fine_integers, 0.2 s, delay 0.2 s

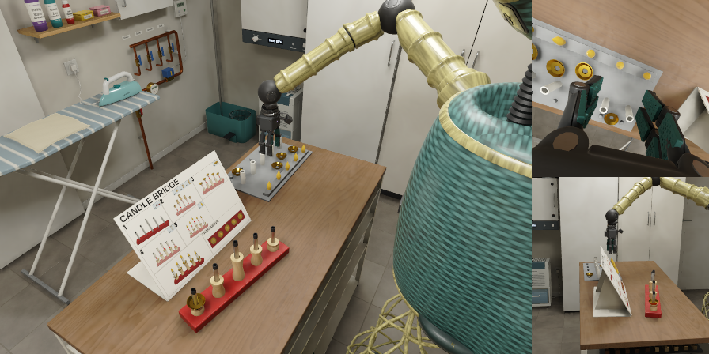R 762 -342 184, 0 -1 -100, -9 100 -1, 63. Base. Camera 142 716 947, 42 -69 -60, -86 -51 -1
76163,-34243,18361,1346,-31382,93,6252,0,0,0

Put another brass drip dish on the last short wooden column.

77995,-42680,14126,1908,-31336,109,6253,1,0,0
